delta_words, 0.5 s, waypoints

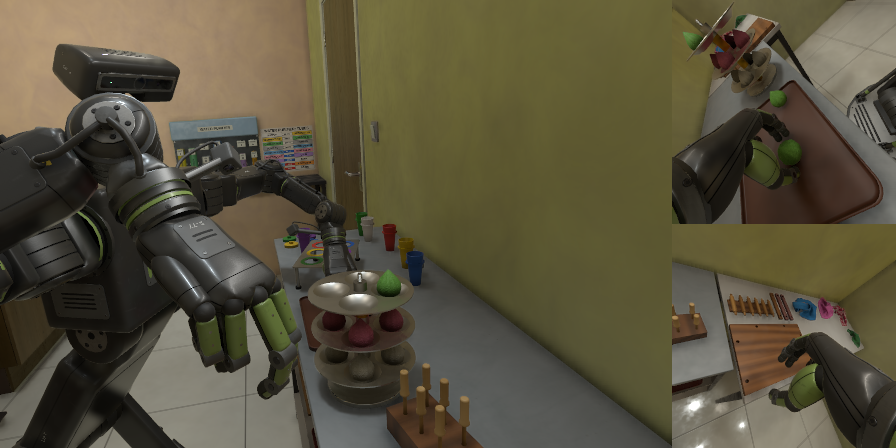R -91 207 321, 0 100 1, 84 0 -55, 43, tips 15 17 125, 24 76 125, 6 76 125, -10 40 66, -22 39 59. L -32 447 957, 0 100 0, -13 0 99, 50, tips 15 -14 124, 24 -80 125, 6 -79 125, -10 -40 66, -22 -39 59. Base. Camera 479, -2 25 97, 100 7 0

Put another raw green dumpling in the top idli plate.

R near 1 close 1t500501500i500500500m500500500r500500500l500500499 L right 0 tipaway 0 close 14t500492500i500507500m500507500r500500500l500500500 B500499500
